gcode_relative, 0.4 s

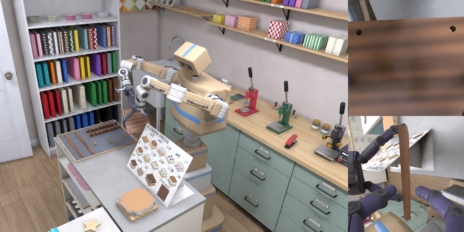R 390 -131 1163, 2 80 -60, -6 -59 -80, 26, tips 0 -21 146, 0 21 147. L 400 -44 1102, 2 -32 -95, 100 -2 3, 126, tips 0 86 139, 0 -84 141. Base. Camera 1019 1486 2031, -44 -76 -48, -88 48 5

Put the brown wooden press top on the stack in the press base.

T1 G91 G1 X-10.9 Y-57.1 Z10.2 A-12.6 B12.4 C-25.3 S25.3
T2 G91 G1 X61.8 Y13.8 Z-15.6 A-3.7 B-16.4 C-7.9 S126.1
